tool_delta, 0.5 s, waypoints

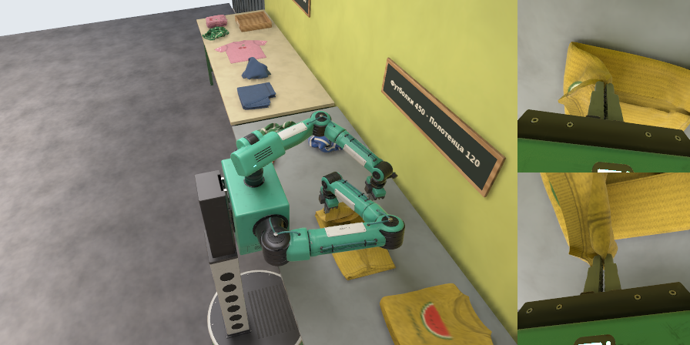R 243 1346 1183, -4 99 9, 23 10 -97, 4. L 457 1342 1229, -9 99 9, 22 11 -97, 2. Base. Camera 2297, -4 68 74, 100 6 0

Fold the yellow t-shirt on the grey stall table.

R500501500500500500498 L500501499500500500499 B502399500
